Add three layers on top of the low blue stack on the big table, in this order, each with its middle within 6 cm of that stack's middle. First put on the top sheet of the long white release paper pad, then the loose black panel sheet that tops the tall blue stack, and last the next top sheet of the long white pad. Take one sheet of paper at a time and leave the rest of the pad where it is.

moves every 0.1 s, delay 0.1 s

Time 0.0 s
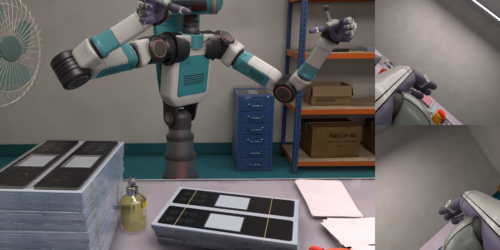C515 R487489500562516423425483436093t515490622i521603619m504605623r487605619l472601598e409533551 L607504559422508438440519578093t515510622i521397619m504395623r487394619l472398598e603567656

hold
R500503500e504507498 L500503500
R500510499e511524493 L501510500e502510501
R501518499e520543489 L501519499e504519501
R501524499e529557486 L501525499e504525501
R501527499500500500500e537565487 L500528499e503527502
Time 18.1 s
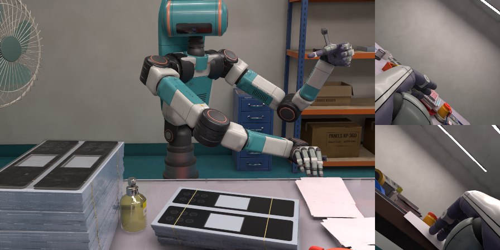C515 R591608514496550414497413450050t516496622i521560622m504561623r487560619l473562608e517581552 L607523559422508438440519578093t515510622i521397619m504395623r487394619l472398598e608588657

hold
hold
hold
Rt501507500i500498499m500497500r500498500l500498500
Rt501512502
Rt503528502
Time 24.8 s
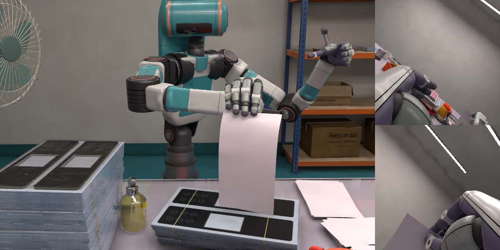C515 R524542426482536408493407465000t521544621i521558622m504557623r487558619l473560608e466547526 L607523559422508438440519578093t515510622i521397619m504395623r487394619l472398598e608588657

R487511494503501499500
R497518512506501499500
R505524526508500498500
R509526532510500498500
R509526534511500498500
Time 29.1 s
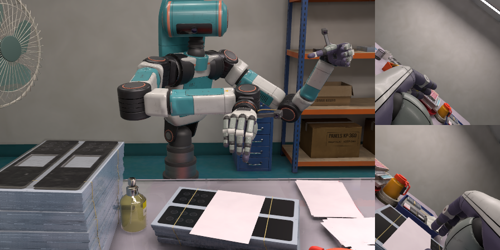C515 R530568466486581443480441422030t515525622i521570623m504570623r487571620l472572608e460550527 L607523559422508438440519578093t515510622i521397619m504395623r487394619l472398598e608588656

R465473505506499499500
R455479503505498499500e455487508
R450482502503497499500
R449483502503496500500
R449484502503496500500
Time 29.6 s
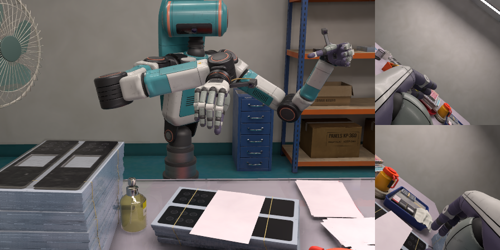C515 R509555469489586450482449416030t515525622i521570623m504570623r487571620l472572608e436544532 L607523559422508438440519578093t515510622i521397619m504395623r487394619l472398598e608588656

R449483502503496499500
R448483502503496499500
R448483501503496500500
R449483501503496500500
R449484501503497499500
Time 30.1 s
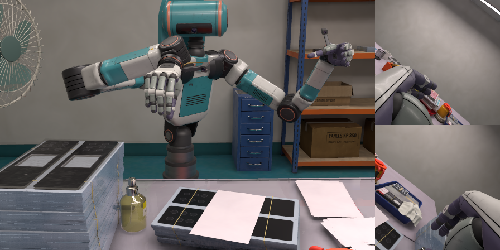C515 R481547470494589455488454412030t515525622i521570623m504570623r487571620l472572608e412540547 L607523559422508438440519578093t515510622i521397619m504395623r487394619l472398598e608588656

R450485500503497499500
R451489497504498500500
R454495493504498500500
R457500491504499499500e485503518
R459502490505500499500e490503513
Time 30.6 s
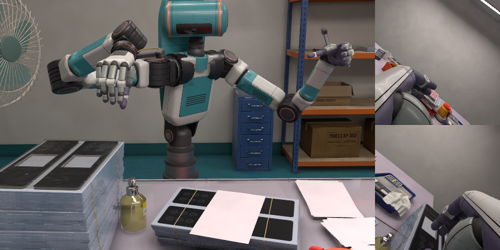C515 R457542469496592460492460409030t515525622i521570623m504570623r487571620l472572608e400539559 L607523559422508438440519578093t515510622i521397619m504395623r487394619l472398598e608588656

R467503491504500500500
R478503493503500500500
R487500496
hold
hold
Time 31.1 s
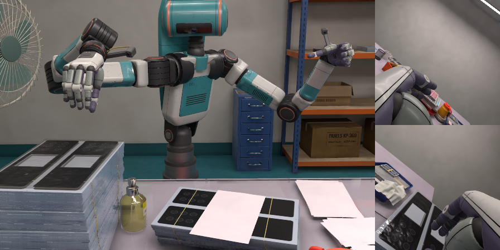C515 R442543465498594466492466406030t515525622i521570623m504570623r487571620l472572608e397539564 L607523559422508438440519578093t515510622i521397619m504395623r487394619l472398598e608588657

hold
hold
Rt499491500i500493500m500493500r500494500l499497500
Rt498483501m500493501r500492500l499492500
Rt497482501i500493499m500492500r500492500l500491500
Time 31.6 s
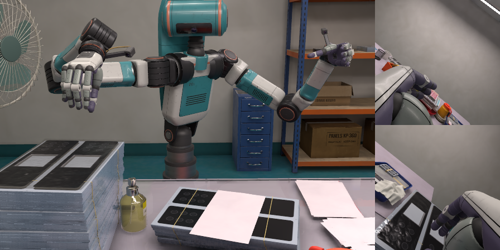C515 R442543465498594466492466406031t514521622i521566623m504566623r487568620l472570608e397539564 L607523559422508438440519578093t515510622i521397619m504395623r487394619l472398598e608588657

Rt497485501i500495499r500495500
Rt497485500
Rt498485499
hold
Rt499494499
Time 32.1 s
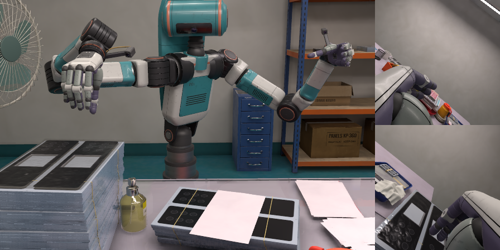C515 R442543465498594466492466406051t510494622i521560622m504560623r487561620l472563608e397539564 L607523559422508438440519578093t515510622i521397619m504395623r487394619l472398598e608588657

hold
hold
R497509496498500501500
R495520491495500501500
R494529487493500500500
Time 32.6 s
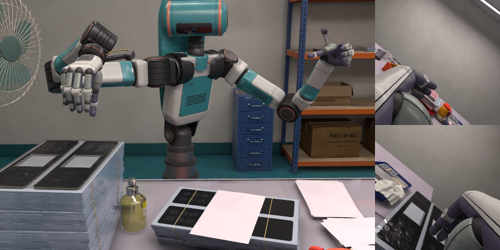C515 R441547463497593463492462408054t510491622i521560622m504560623r487561620l472563608e396539566 L607523559422508438440519578093t515510622i521397619m504395623r487394619l472398598e608588657

R494531486493501500500
R496526490494501500500
R498519495495500500500
R499514499496500501500
R499512500496500501500
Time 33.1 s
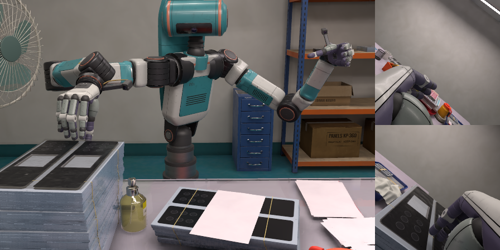C515 R439560458496588453492453412054t510491622i521560622m504560623r487561620l472563608e394539569 L607523559422508438440519578093t515510622i521397619m504395623r487394619l472398598e608588657

R499510501494500500500
R500508504492500500500
R501505510489500501500
R501505514486500502500e492510515
R501505516483500501500
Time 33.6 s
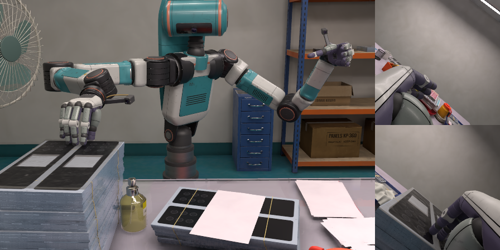C515 R439563460494580440493440420055t510491622i521561622m504562623r487561620l472563608e392540572 L607523559422508438440519578093t515510622i521397619m504395623r487394619l472398598e608588657

R501505517482500501500
R501505518483500502500i500499500
R502505517483500501500
R501504514485500501500
R501503511489500501500
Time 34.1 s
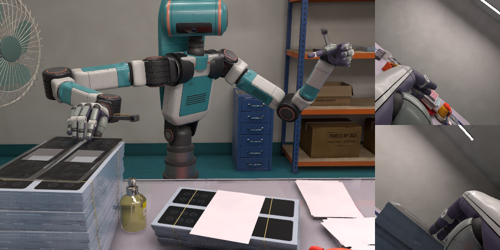C515 R440564469492554417495416446056t510491622i521561622m504562623r487561620l472563608e388549582 L607523559422508438440519578093t515510622i521397619m504395623r487394619l472398598e607588657

R500501506494500500500
R500500502
hold
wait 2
Rt501507500i500496499m500496500r500496500l500496500
Rt503515501
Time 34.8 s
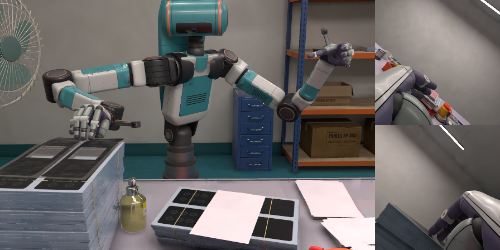C515 R440565471492550414495413450055t510491622i521560622m504561623r487561620l472563608e388550583 L607523559422508438440519578093t515510622i521397619m504395623r487394619l472398598e607588657

Rt503522503
Rt504533502
Rt504533499
Rt506535493
Rt505524492
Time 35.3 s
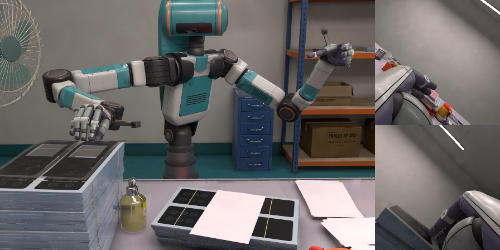C515 R440565471492550414495413450016t514526625i521556621m504557623r487557620l472559608e388550583 L607523559422508438440519578093t515510622i521397619m504395623r487394619l472398598e607588657

hold
hold
hold
hold
R499496500
R499490500
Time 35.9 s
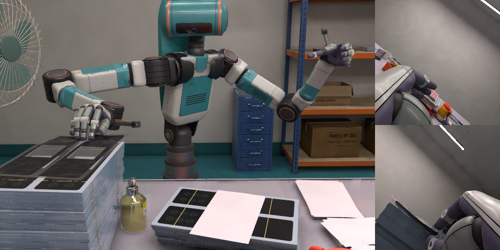C515 R440564471492550414495413450000t517544620i521558622m504558623r487557620l472559608e388550583 L607523559422508438440519578093t515510622i521397619m504395623r487394619l472398598e607588657

R500482500
R500474500499500500500
R500466501497500500500t501506498
R499461501495500501500
R499456501493500501500
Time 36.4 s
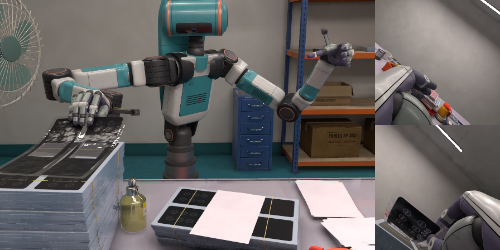C515 R440553471492548413495413452000t518545619i521559622m504558623r487557620l472559608e387548584 L607523559422508438440519578093t515510622i521397619m504395623r487394619l472398598e607588657

R500453501490500501500
R501451501489500501500e502504496
R500451501488500501500
R499453501489500500500
R499456501490500500500
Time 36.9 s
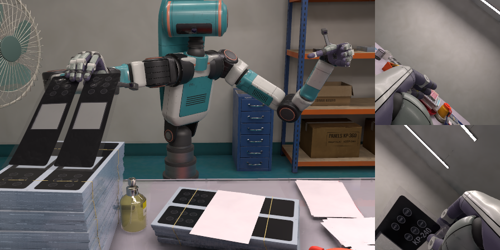C515 R440525471491531405497405470000t518546619i521559622m504558623r487557620l472559608e388548582 L607523559422508438440519578093t515510622i521397619m504395623r487394619l472398598e608588656

R500468501492500501500
R501480500494500501500
R500490500
hold
hold
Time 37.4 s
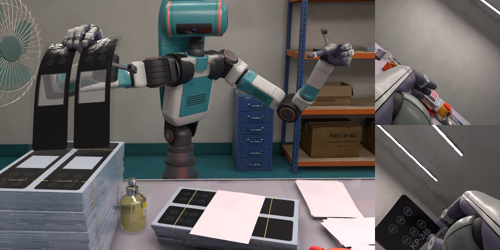C515 R440512471491521403498402479000t518545619i521559622m504558623r487557620l472559608e389548580 L607523559422508438440519578093t515510622i521397619m504395623r487394619l472398598e608588656

hold
hold
hold
hold
hold
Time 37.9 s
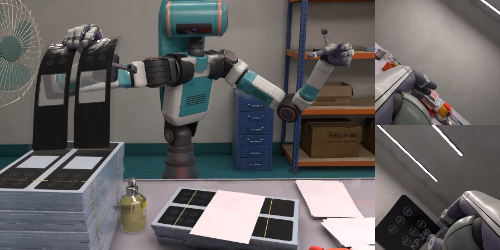C515 R440512471491521403498402480000t518545619i521559622m504558623r487557620l472559608e389548580 L607523559422508438440519578093t515510622i521397619m504395623r487394619l472398598e608588656

hold
hold
hold
hold
hold
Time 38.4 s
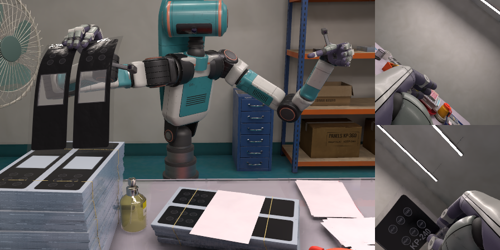C515 R440512471491521403498402480000t518545619i521559622m504558623r487557620l472559608e389548580 L607523559422508438440519578093t515510622i521397619m504395623r487394619l472398598e608588656

hold
R506498499
R515498497
R528499491500501500500
R537502485500502500500
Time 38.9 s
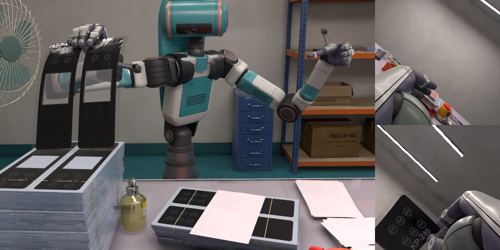C515 R447512469491521403498402480000t518545619i521559622m504558623r487557620l472559608e391547574 L607523559422508438440519578093t515510622i521397619m504395623r487394619l472398598e608588656

R543505480501503500500
R545507477501503500500
R546508476501503500500
R546509476500503500500
R546509476500503500500
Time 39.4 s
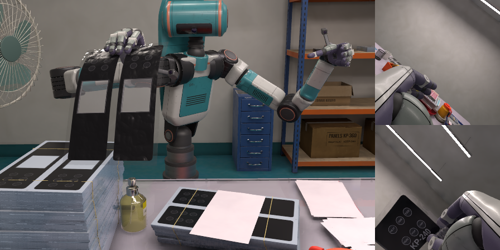C515 R471516456485522404497402478000t518545619i521559622m504558623r487557620l472559608e408542550 L607523559422508438440519578093t515510622i521397619m504395623r487394619l472398598e608588657

R546509476501502500500
R546508476501502500500e543495469
R545508476501503500500e548494471
R545508477500503500500
R544511478500502500500
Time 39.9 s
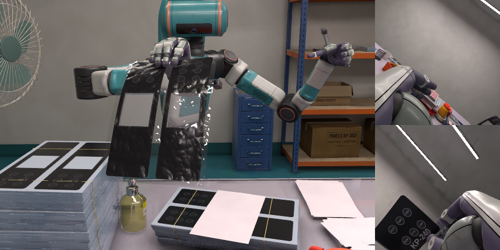C515 R493521444481523405495403477000t518545619i521559622m504558623r487557620l472559608e428540536 L607523559422508438440519578093t515510622i521397619m504395623r487394619l472398598e608588657

R540516481501502500500
R535520485
R529527489e532506492
R524533493e528508494
R521534499501500499500
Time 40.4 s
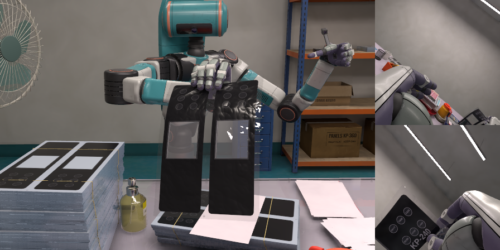C515 R514534434479524405495403477000t518545619i521559622m504557623r487557620l472559608e453543527 L607523559422508438440519578093t515510622i521397619m504395623r487394619l472398598e608588657

R519534505503500499500
R515531514506500499500
R511529522509500498500
R509529526510500498500
R507531526511500498500e499504500
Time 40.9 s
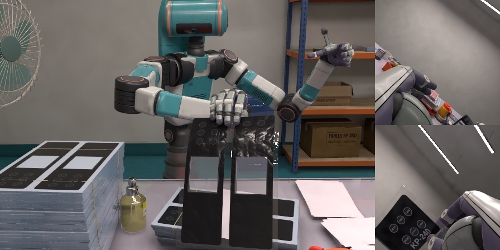C515 R522552443479536409492407465000t518546619i521559622m504558623r487557620l472559608e457549527 L607523559422508438440519578093t515510622i521397619m504395623r487394619l472398598e608588657

R506533524511500497500e500503500
R505534522511500497500
R505536519511500498500
R504537515511500498500
R504537512510500498500
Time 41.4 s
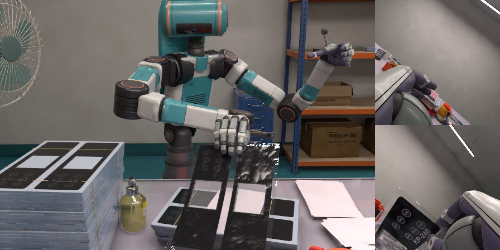C515 R525573454482555418488416447000t518546619i521559622m504558623r487557620l472559608e457553527 L607523559422508438440519578093t515510622i521397619m504395623r487394619l472398598e608588657

R503534510509500498500
R502525507507500498500e504504500
R501516505505501499500e502501500
R500507502
R499503501501500500500
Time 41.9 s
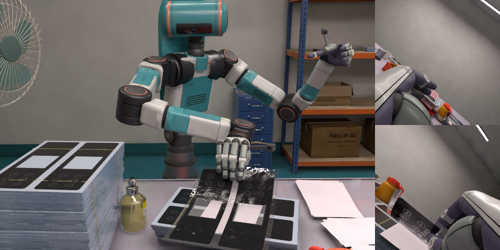C515 R526585458483564425485423438000t518546619i521559622m504558623r487557620l472559608e459556528 L607523559422508438440519578093t515510622i521397619m504395623r487394619l472398598e608588657

R499499500
hold
R500499500t497488503i500501500m500502499r500504500l500505500
Rt496482503i500504501m500506499r500507500l500507500
Rt496477502i500509501m500510499r500507500l500507500
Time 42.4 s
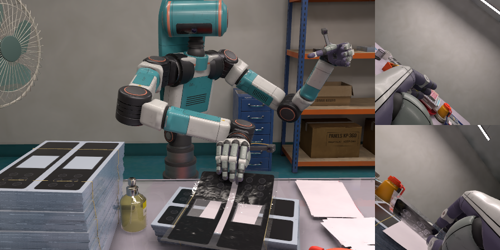C515 R526585458483564425485423438004t517541621i521560622m504559623r487559620l472561608e459556528 L607523559422508438440519578093t515510622i521397619m504395623r487394619l472398598e608588657

Rt499486501i500510501m500511500r500508500l501506500
Rt500491500i500510500m500510500r500509500l501509500
Rt501493500i500511500m500510501r500510500l501509499
Rt500491499i500511499m500510500r500511500l500511499
Rt500490500i500511500m500511500r500513500l500512498
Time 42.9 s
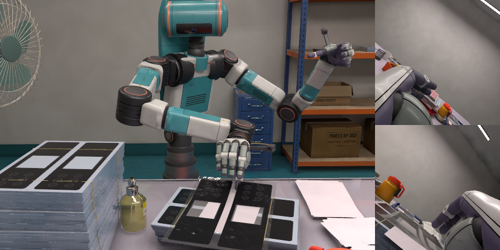C515 R526585458483564425485423438044t515518622i521578623m504577623r487575620l473576607e459556528 L607523559422508438440519578093t515510622i521397619m504395623r487394619l472398598e608588657

Rt500489500i500510500m500511500r500513500l499513497
Rt500489500i500510499m500511500r500513500l500509498
Rt500489500i500510498m500511500r500512500l500508497
Rt500489500i500510498m500511500r500511500l500508497
Rt500489500i500510498m500511500l500508497
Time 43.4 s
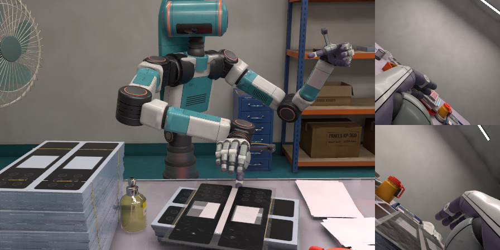C515 R526585458483564425485423438078t515501622i521594622m504595623r487595620l473592603e459556528 L607523559422508438440519578093t515510622i521397619m504395623r487394619l472398598e608588657

Rt500492500i500507498r500508500l499508496
Rt500495500
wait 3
R500499501
hold
R500499501
